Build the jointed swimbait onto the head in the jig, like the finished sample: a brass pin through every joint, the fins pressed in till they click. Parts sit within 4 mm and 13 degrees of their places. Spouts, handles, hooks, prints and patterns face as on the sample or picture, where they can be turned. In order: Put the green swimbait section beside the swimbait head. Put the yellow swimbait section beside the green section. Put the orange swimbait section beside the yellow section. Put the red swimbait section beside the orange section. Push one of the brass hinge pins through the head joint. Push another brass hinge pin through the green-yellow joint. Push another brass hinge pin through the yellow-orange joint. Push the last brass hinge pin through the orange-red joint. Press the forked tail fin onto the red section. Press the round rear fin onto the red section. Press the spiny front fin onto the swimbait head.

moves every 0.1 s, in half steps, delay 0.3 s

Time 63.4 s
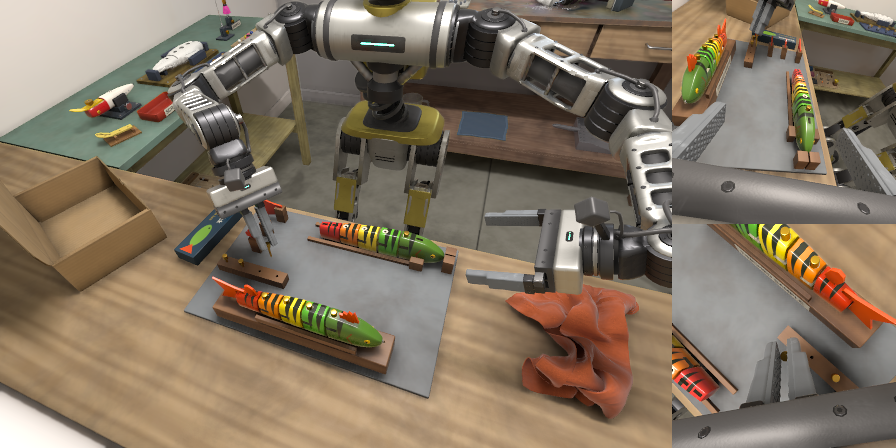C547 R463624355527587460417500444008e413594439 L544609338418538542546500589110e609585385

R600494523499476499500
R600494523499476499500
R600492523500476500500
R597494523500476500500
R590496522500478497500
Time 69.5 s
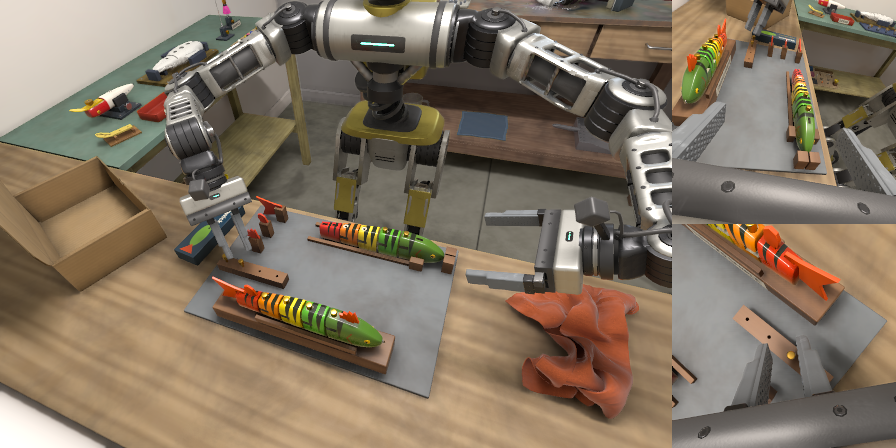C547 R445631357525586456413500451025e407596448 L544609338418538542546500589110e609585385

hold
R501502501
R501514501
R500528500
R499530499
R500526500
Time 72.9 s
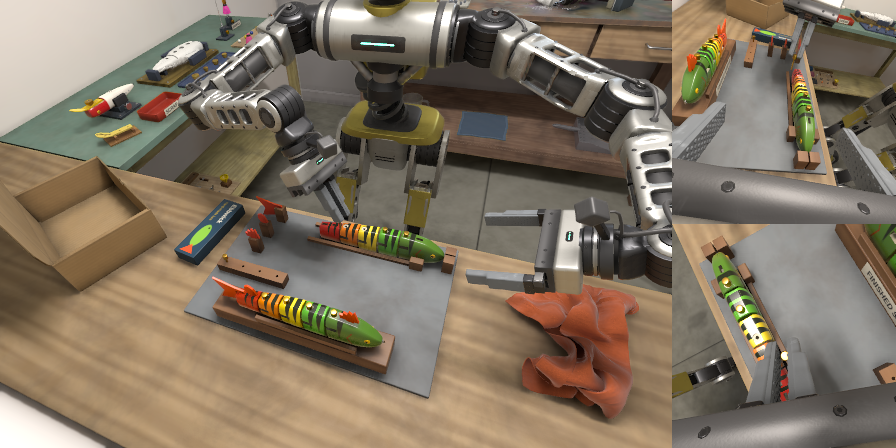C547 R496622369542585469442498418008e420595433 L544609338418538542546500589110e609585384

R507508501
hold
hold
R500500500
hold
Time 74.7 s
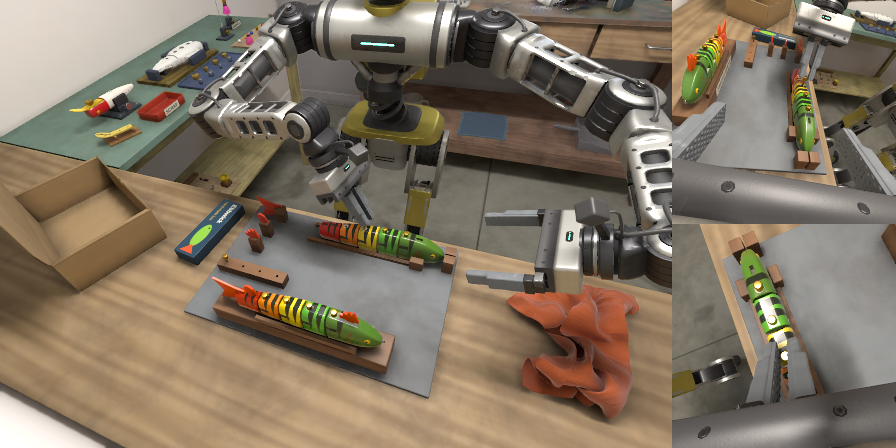C547 R505629371544585472449498414008e425599430 L544609338418538542546500589110e609585385

R500512500
R500510500
hold
hold
R500500500500500500517
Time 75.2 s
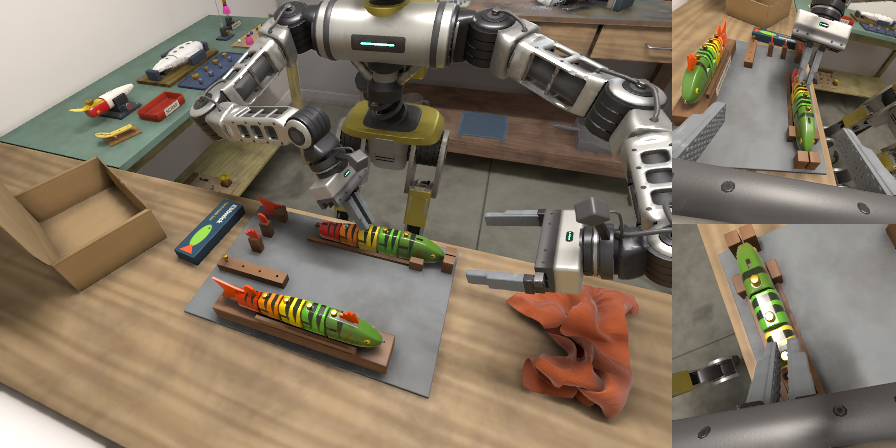C547 R505632372544585472449498414008e425601430 L544609338418538542546500589110e609585385

hold
hold
hold
hold
hold
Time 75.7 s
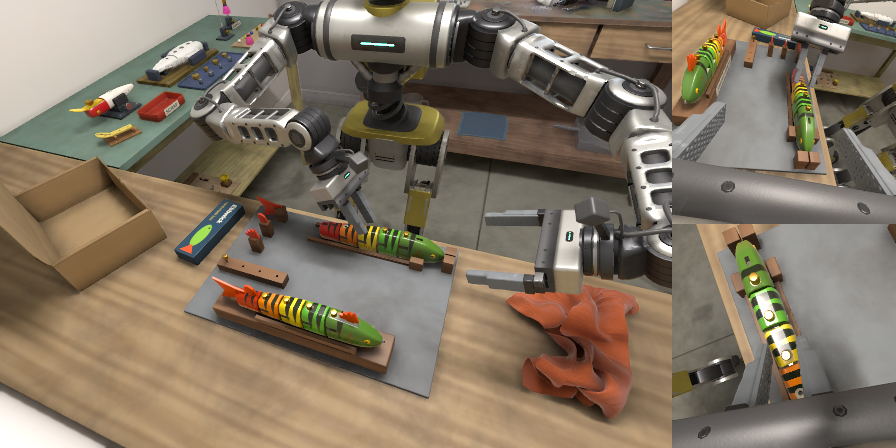C547 R505633372544585472449498414025e425601430 L544609338418538542546500589110e609585385

R499490499
R493480499
R477474498500504500500
R456474494501510499500
R430484489501516499500
R412494485500518500500
R403500483500520500500
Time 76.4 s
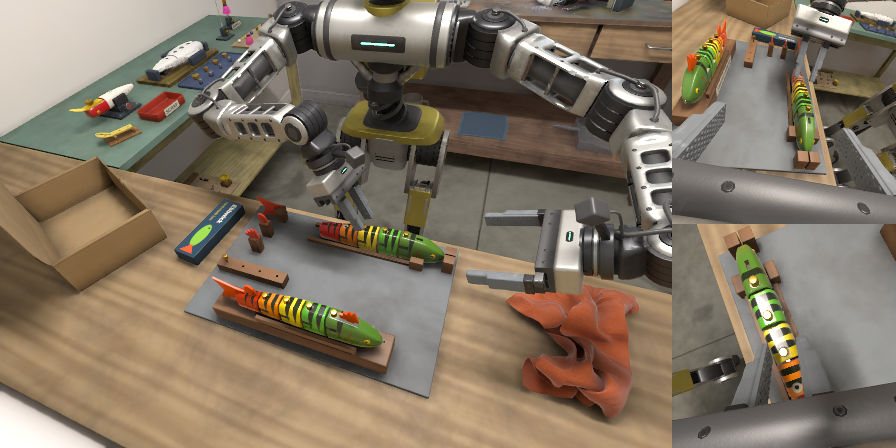C547 R503629371544585471448498415025e424599431 L544609338418538542546500589110e609585385

R401504483501522501500
R399504484503522500500
R399504484501522499500
R399504484500522500500
R399504484501522501500
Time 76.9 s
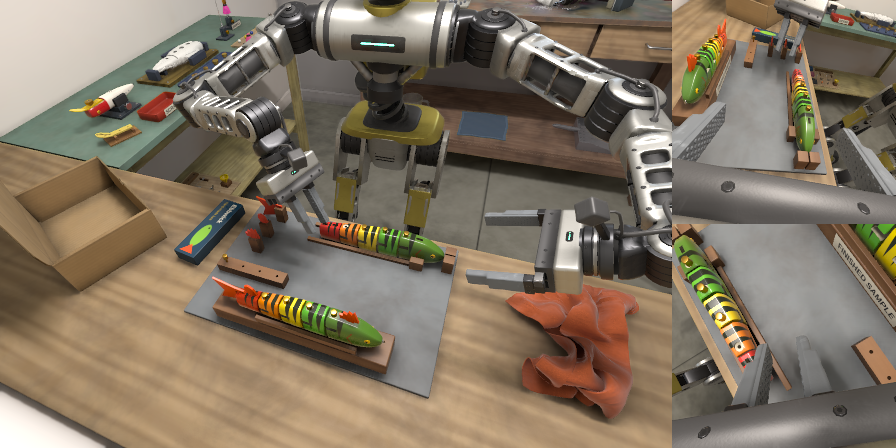C547 R479627367538585464433499425025e413597440 L544609338418538542546500589110e609585385

R401504483500522500500
R403504483500520500500
R416510487500518500500
R432514490500516500500
R456516494
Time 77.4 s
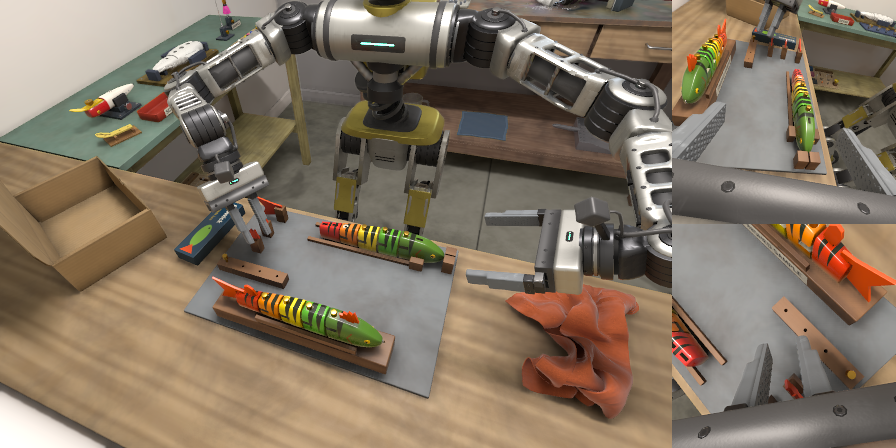C547 R451628363530585458419500441025e406596450 L544609338418538542546500589110e609585385

R480512498500504500500
R496506499
R499502499
hold
hold
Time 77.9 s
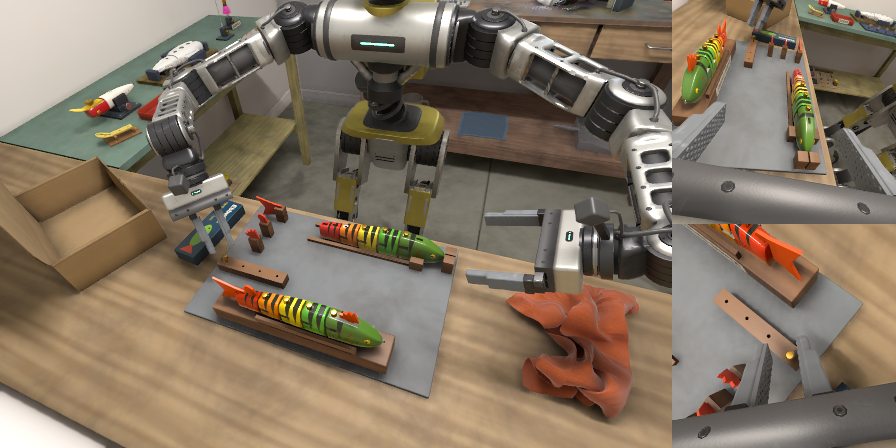C547 R436631360526586455413501451025e404596454 L544609338418538542546500589110e609585385

hold
hold
R503500500
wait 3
R500514500
R500528500
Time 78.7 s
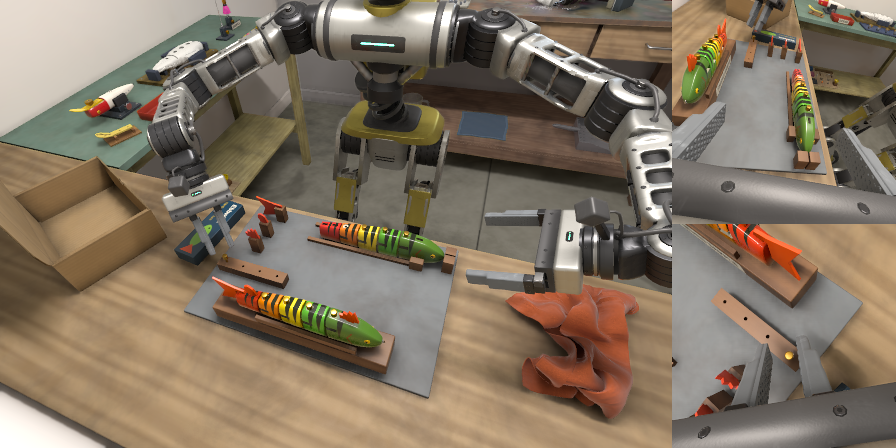C547 R436632360526586455413500451025e404597454 L544609338418538542546500589110e609585385

R500530500
R500524500
R500514500
hold
hold
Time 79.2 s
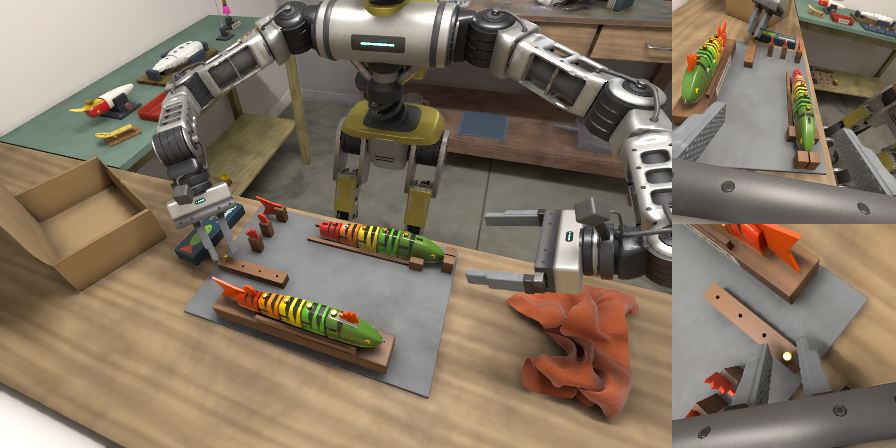C547 R436637360526586455413500451025e404598455 L544609338418538542546500589110e609585385

R500500500500500500474
hold
hold
hold
hold
hold
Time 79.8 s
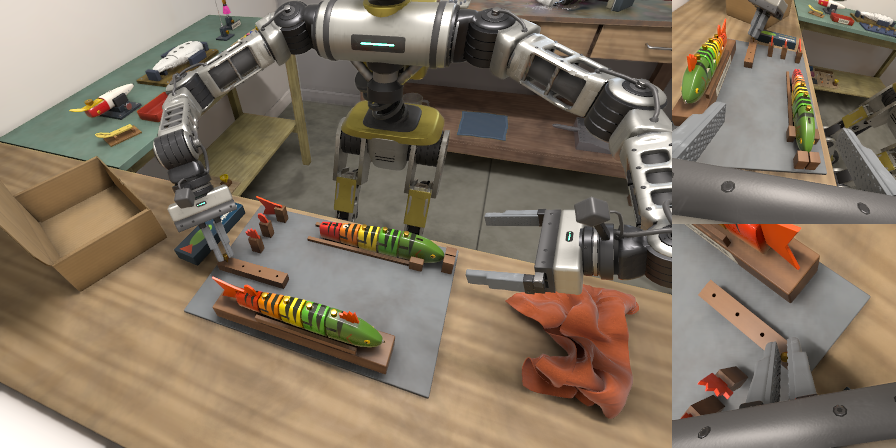C547 R436638360526586455413500451008e404599455 L544609338418538542546500589110e609585385

R500492500
R500480500
R500462500
R504448501
R524446506500494500500
R547456512500488500500
R575474516501482499500
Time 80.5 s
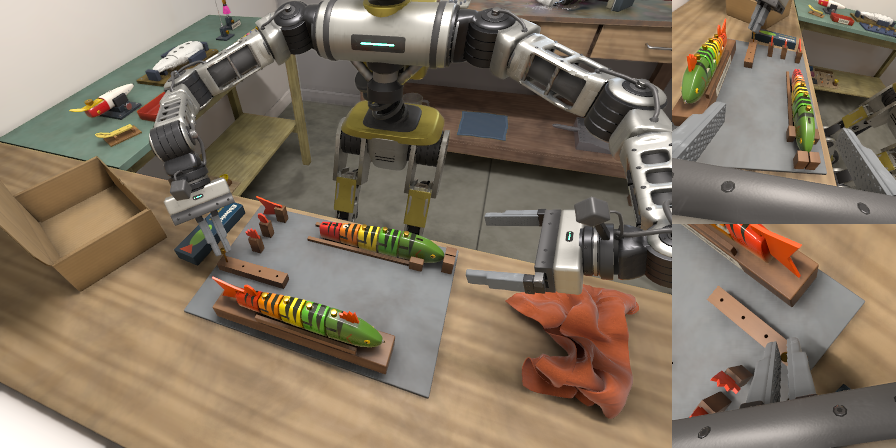C547 R436632360526585455413500451008e404597454 L544609338418538542546500589110e609585385

R597488523501476499500
R608496525501474499500
R610498527501472496500
R608498525501472496500
R608500525503474497500
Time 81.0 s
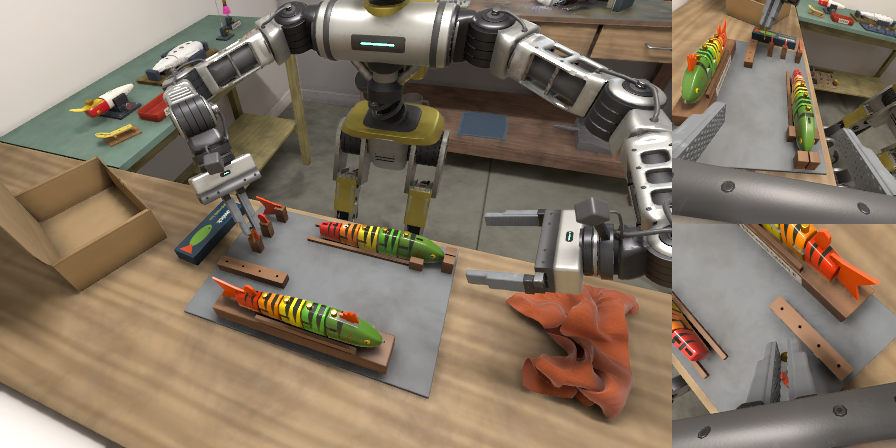C547 R455624365533586460422501438008e405595450 L544609338418538542546500589110e609585385

R608498525501474499500
R604498527501474499500
R584504522501478499500
R561508517501484499500
R534510508500492497500
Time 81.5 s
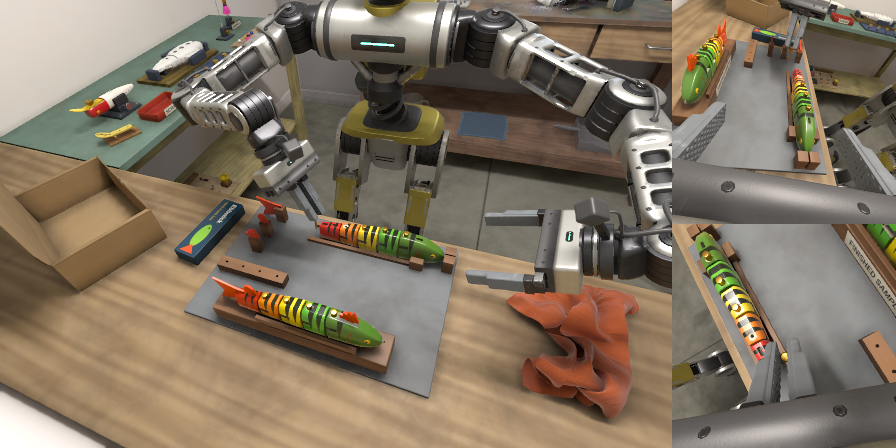C547 R485623372544585471440503420008e413597440 L544609338418538542546500589110e609585384

R511510503
hold
hold
hold
hold
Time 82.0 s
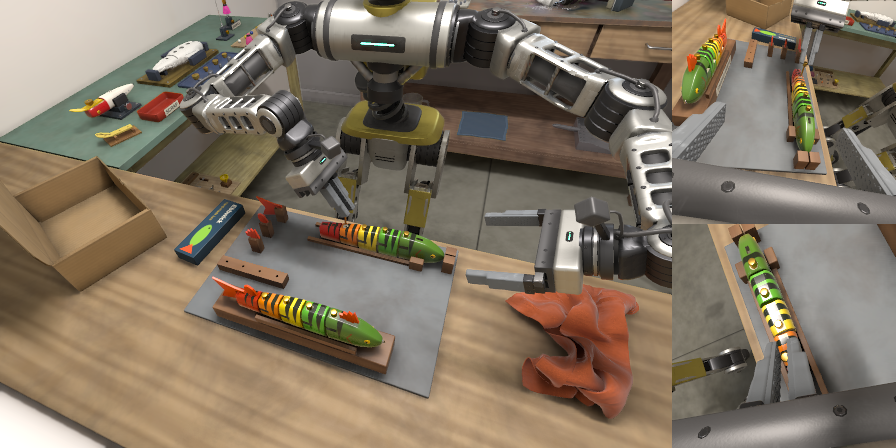C547 R496625375547585476449505414008e419599435 L544609338418538542546500589110e609585384

R500500500
R500502500
R501508501
R501512501
R500512500
R500510500
R500510500
R500512500
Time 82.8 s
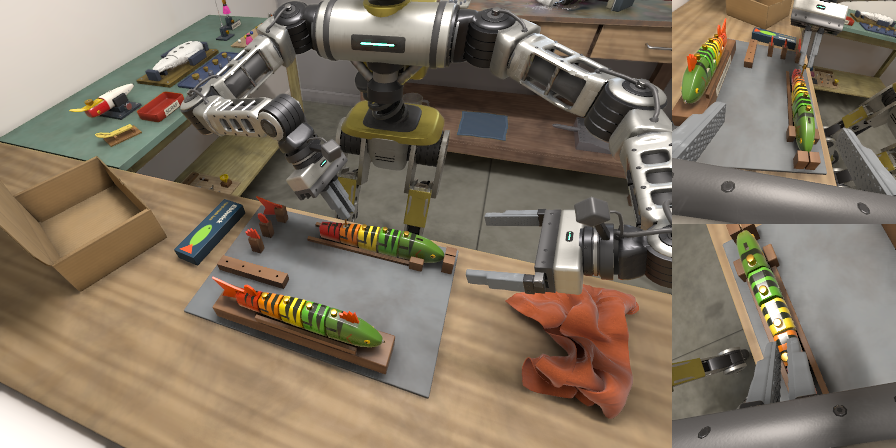C547 R496627375548585476448505414008e419600435 L544609338418538542546500589110e609585385

R500512500
R500510500
R500510500
R500512500
R500512500
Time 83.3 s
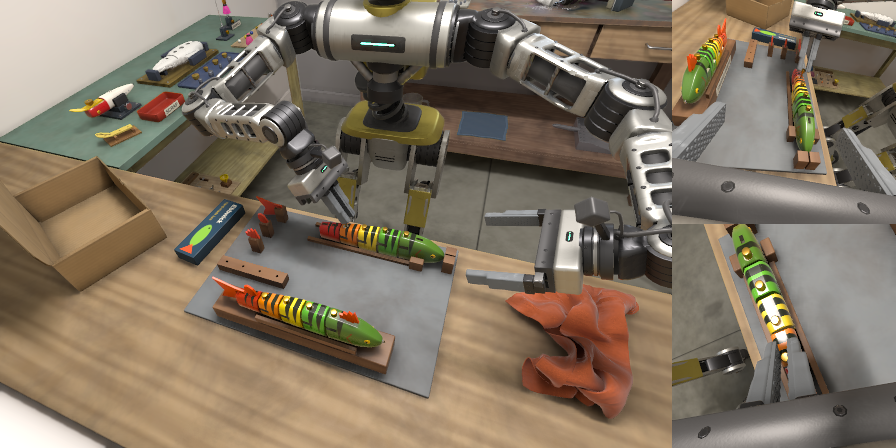C547 R496630375547585476448505414008e419601436 L544609338418538542546500589110e609585385

R499512501
R499510501
R500508500
hold
hold
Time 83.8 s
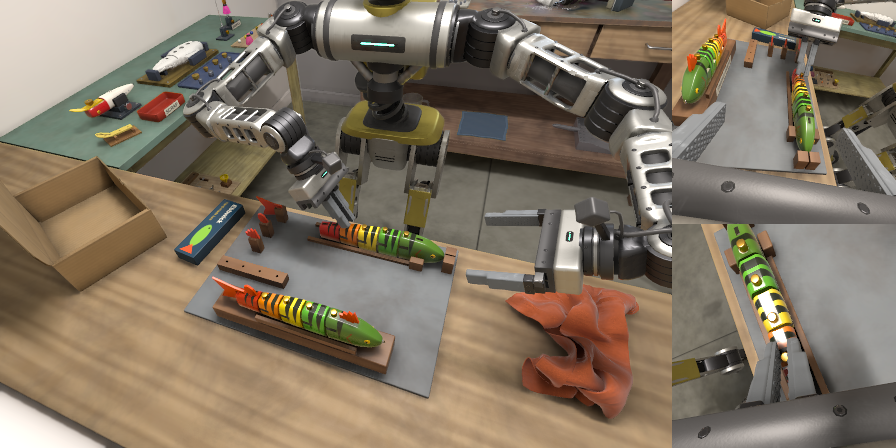C547 R496633375547585476448505414008e419603437 L544609338418538542546500589110e609585385

hold
R500498500500498500517
hold
R500500500
hold
hold
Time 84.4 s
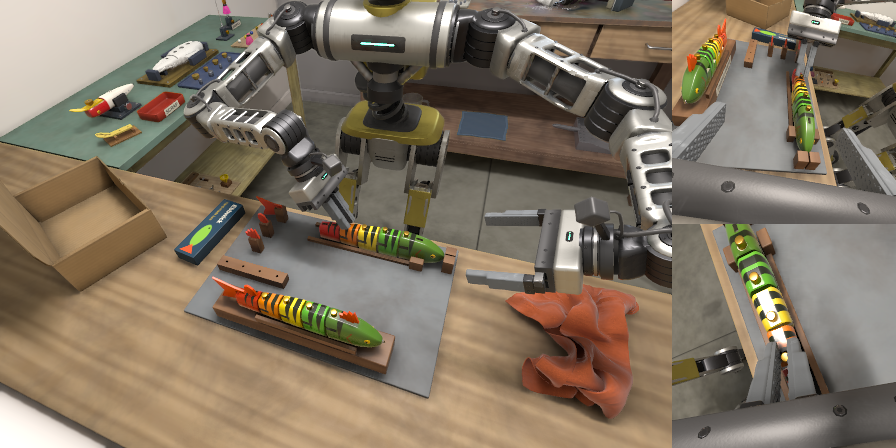C547 R496634375548585476449505414013e419603437 L544609338418538542546500589110e609585385

hold
R494492503
R485486507
R464480518500496503500
R441476530499492504500
R425478539499490504500
R413482545499488504500
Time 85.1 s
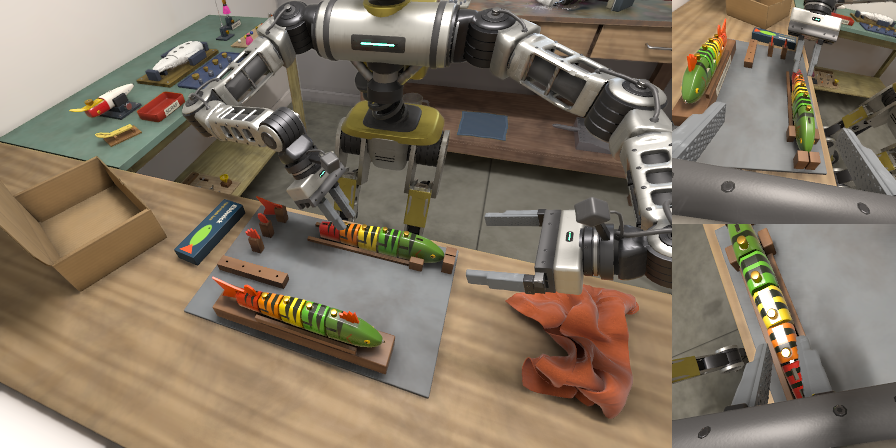C547 R495633376548585476449505414025e418602438 L544609338418538542546500589110e609585385

R409484546499486504500
R411486545500486506500
R422492539502490504500
R437500531500492503500
R459506519499494501500
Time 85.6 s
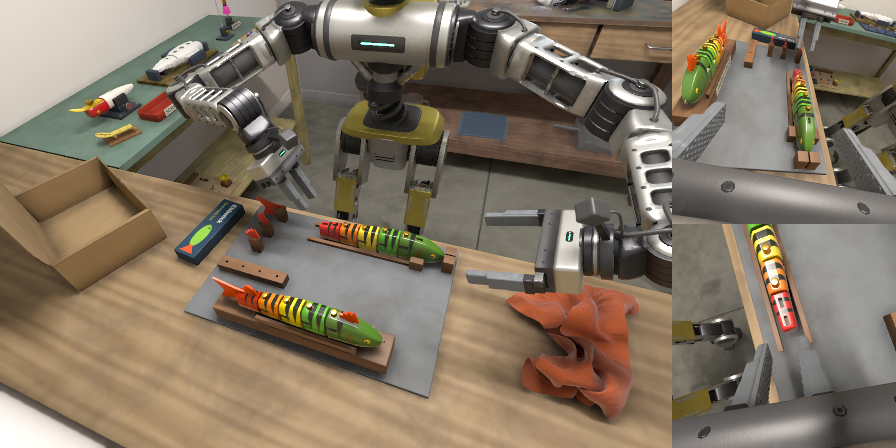C547 R474627387546586480458501409025e405598453 L544609338418538542546500589110e609585384

R480510509
hold
hold
R500500500
hold
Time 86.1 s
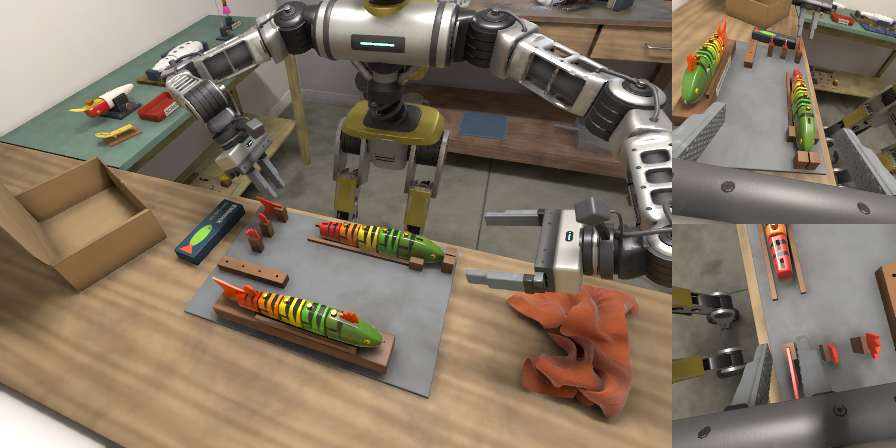C547 R459627394546587482464500407025e399596465 L544609338418538542546500589110e609585385

R500502500
R500510500
R500522500
R500532500
R500538500
R500528500
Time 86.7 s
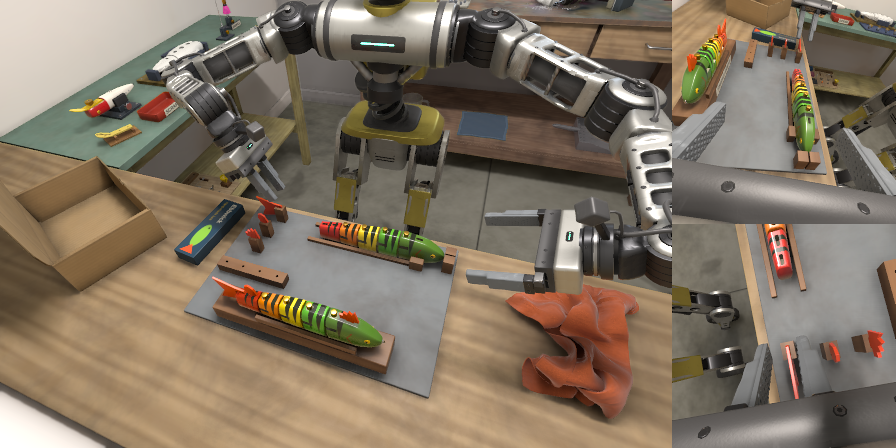C547 R459629394546587482464500407025e399596465 L544609338418538542546500589110e609585385

R500516500
hold
R500502500
R500500500500498500474
hold
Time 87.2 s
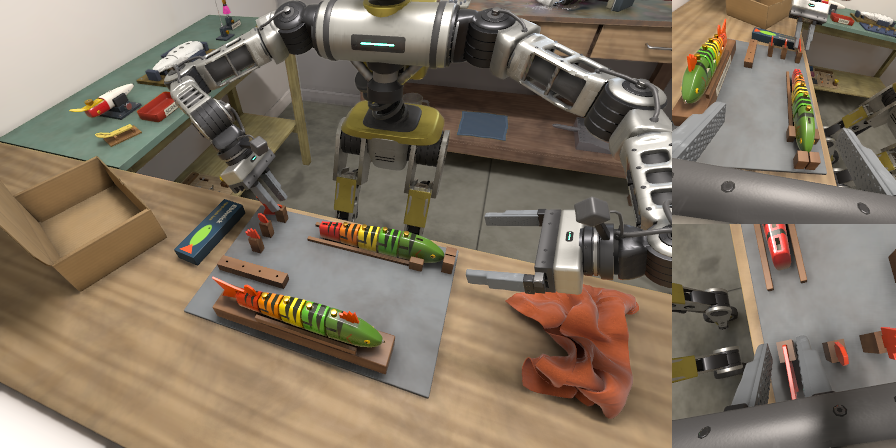C547 R459636394546587482464500407025e400599466 L544609338418538542546500589110e609585385

R500500500500500500500
hold
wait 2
R500494500e499490499
R500486500
R500470500
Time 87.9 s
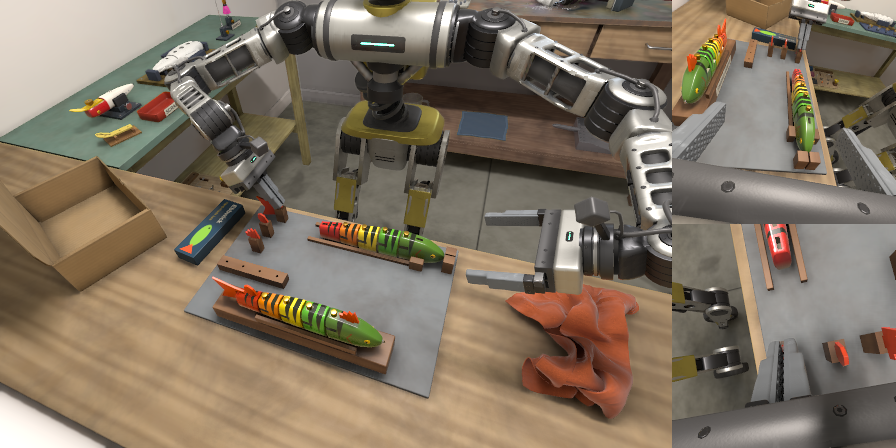C547 R459636394546587483465500407003e400599466 L544609338418538542546500589110e609585385

R500456500
R503444497
R510442495
R524460487501500501500
R542484476
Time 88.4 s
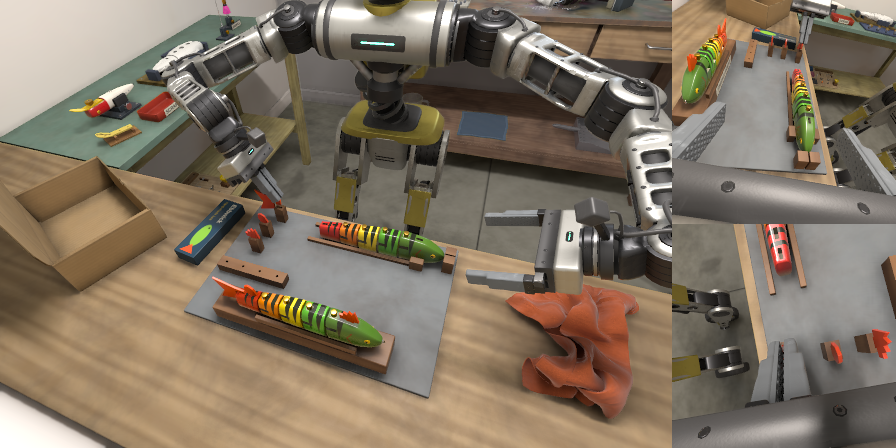C547 R459630394546587482464500407003e399596466 L544609338418538542546500589110e609585385

R560512466500500503500
R571532460500500503500
R574538460500500503500
R567538464500500503500
R550532473
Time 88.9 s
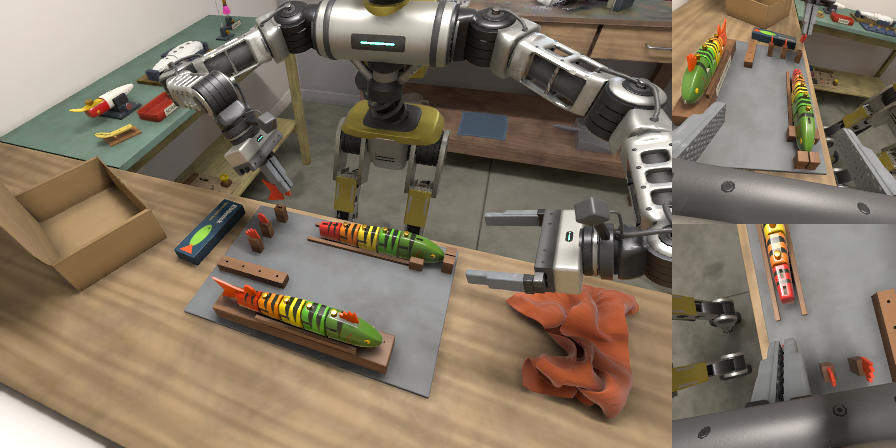C547 R468623389544588483465500406003e403594455 L544609338418538542546500589110e609585385

R532524484
R515514493
R506508497
hold
hold
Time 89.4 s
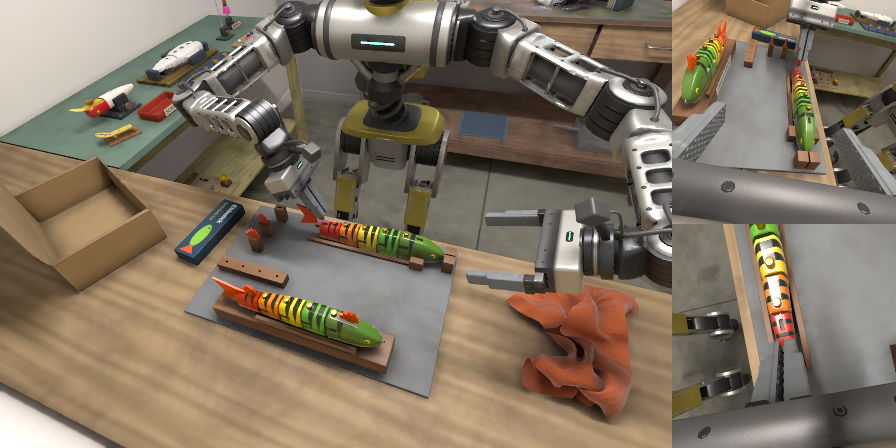C547 R484632381543589484465500406003e413599442 L544609338418538542546500589110e609585385

hold
R500502500
R500508500501500501500
R500512500
R500510500
R500510500
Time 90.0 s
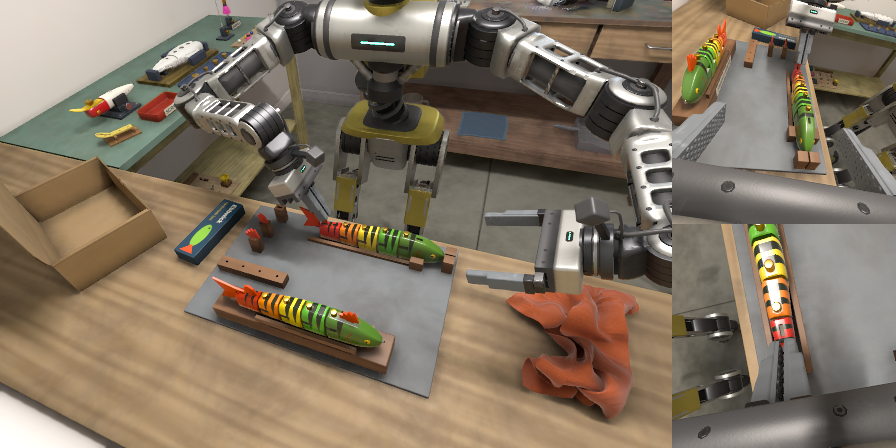C547 R484633380543589484465500406003e413600441 L544609338418538542546500589110e609585385

R500510500
R500508500
hold
R500502500
hold
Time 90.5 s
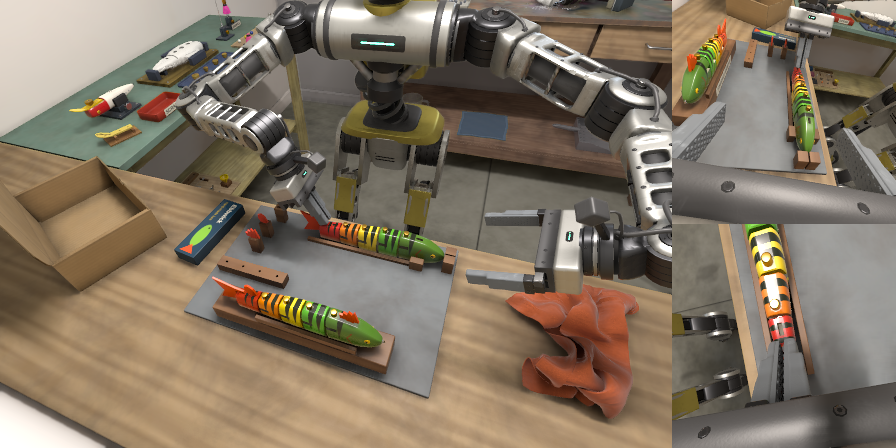C547 R484636380542589484465500406003e414601442 L544609338418538542546500589110e609585385

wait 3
R499502501
hold
hold
R500508500
R500514500
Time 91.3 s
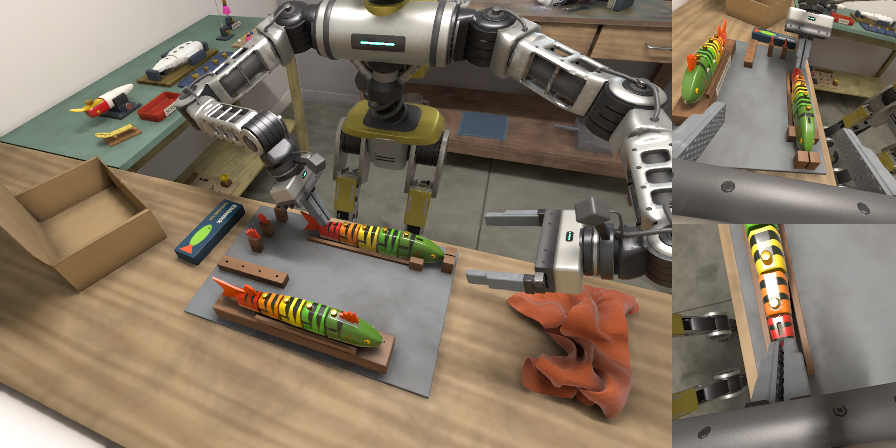C547 R484636380543589484465500406003e414601442 L544609338418538542546500589110e609585385

R500518500
R500522500
hold
hold
R500516500501500501500
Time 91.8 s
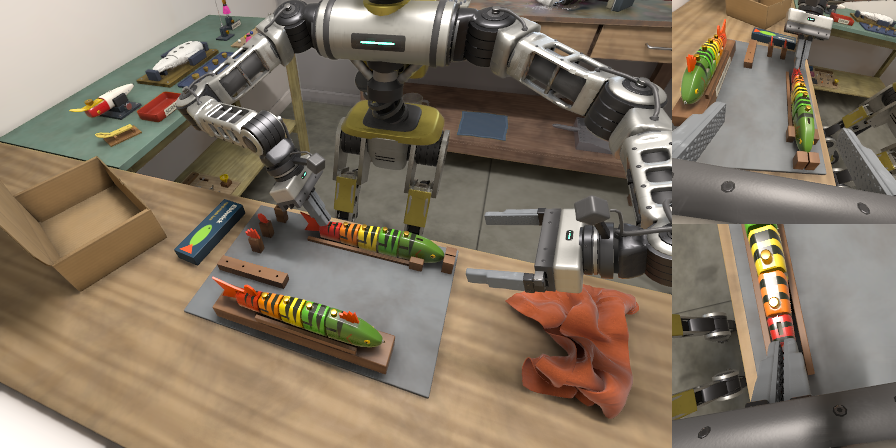C547 R484637380543589483465499406003e413601442 L544609339418538542546500589110e609585385

R500510500
R499504501
R499502501500502500500
R499500501
hold
hold
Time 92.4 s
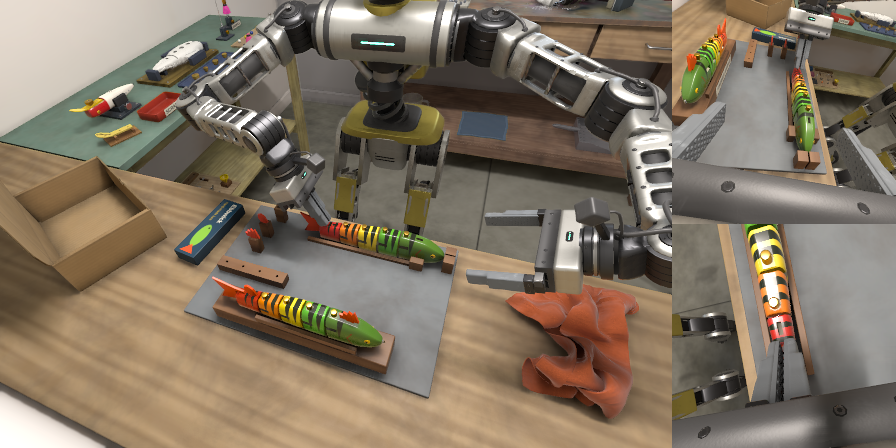C547 R484637380543589483465499406003e413601442 L544609338418538542546500589110e609585385

R500500500500500500523
hold
hold
hold
hold
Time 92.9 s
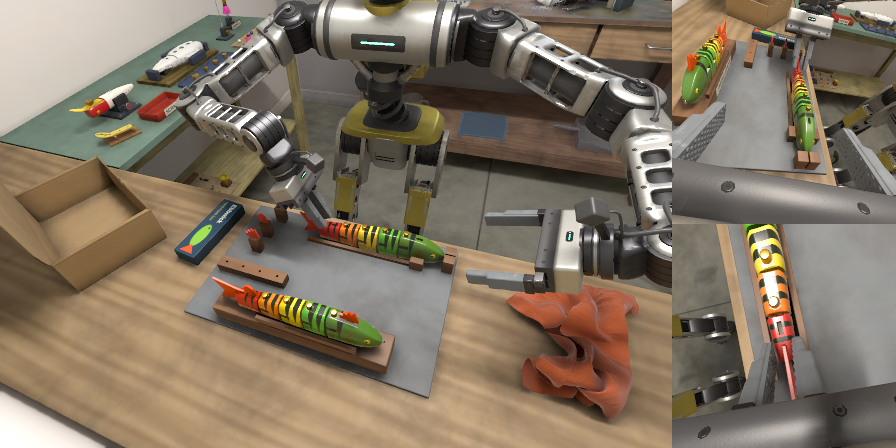C547 R484637380543589483464499407025e413601443 L544609338418538542546500589110e609585385

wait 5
R500490500
R497480500
R482470502
R462466502
R441468504
R422476506501500499500
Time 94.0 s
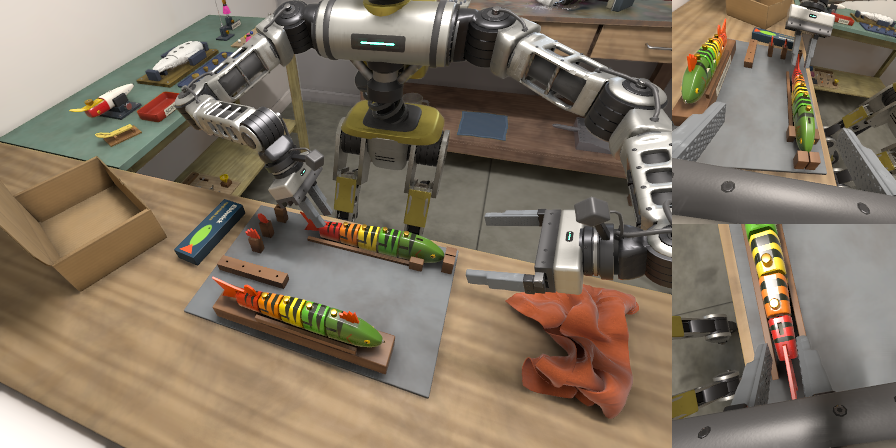C547 R484634380543589483464499407026e413600442 L544609338418538542546500589110e609585385

R412480508500500497500
R412484508500500497500
R424494508
R441502504
R465506502500498500500
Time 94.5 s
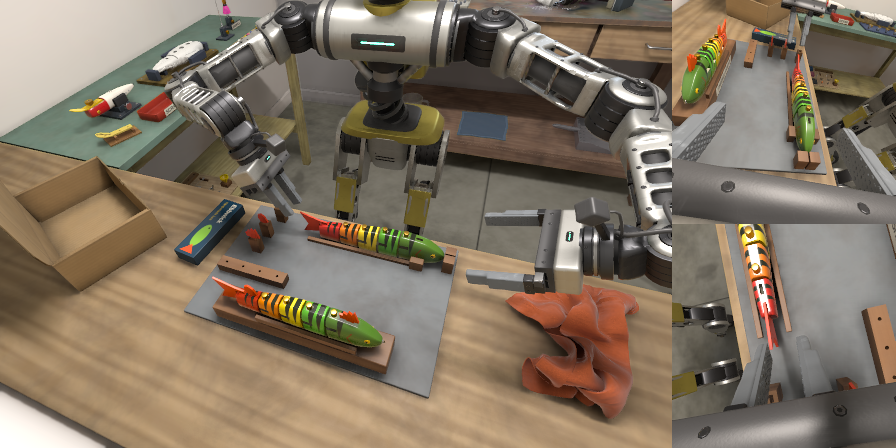C547 R466627382544588482464499407026e406596451 L544609338418538542546500589110e609585385

R484508502
R494506500500500500500
hold
hold
hold
